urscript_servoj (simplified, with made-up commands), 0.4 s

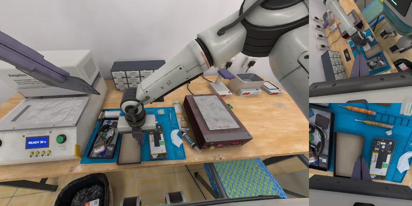R joints 116 -4 -126 101 -65 51 88, 360 38 24, -1 1 -100, -1 -100 -1, 2. L joints 126 67 -81 115 -49 87 -54, 355 172 374, 18 -53 -83, -88 29 -38, 0. Torso joints 266. Base. Head -5 46. Camera 151 -6 487, 69 -6 -72, -9 -100 0
right: servoj([2.0232, -0.0746, -2.2028, 1.7559, -1.1307, 0.8822, 1.5320])
right: rq_move(251)
left: servoj([2.2057, 1.1626, -1.4167, 2.0001, -0.8478, 1.5105, -0.9353])
left: rq_move(255)
set_torso([0.266])
set_base([0.000, 0.000, 0.0000])
set_head([-0.0864, 0.7989])

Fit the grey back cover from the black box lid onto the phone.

right: servoj([2.0277, -0.0733, -2.1960, 1.7550, -1.1233, 0.8910, 1.5289])
right: rq_move(231)
left: servoj([2.1579, 1.2123, -1.3939, 1.9854, -0.7984, 1.5119, -1.1038])
set_base([0.000, 0.000, 0.0003])
